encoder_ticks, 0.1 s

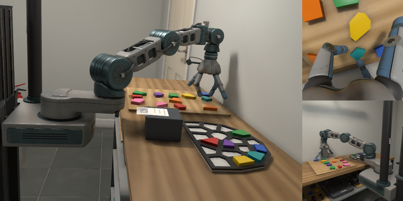R joints 4 -38 59 31 25 90 -12, 675 258 51, 0 0 -100, 93 37 0, 43, tips 0 -31 158, 124 0 138, 0 31 157, -124 0 138. Torso joints 523. Base. Camera 187 -1038 359, 17 95 -26, 98 -15 9
2091,1613,2724,2399,2334,3071,1907,43,0,-31,158,124,0,138,0,31,157,-124,0,138,523,0,0,2048

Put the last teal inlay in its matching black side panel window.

2094,1609,2725,2397,2337,3070,1908,44,0,-30,158,124,0,138,0,31,157,-123,0,139,523,0,0,2048
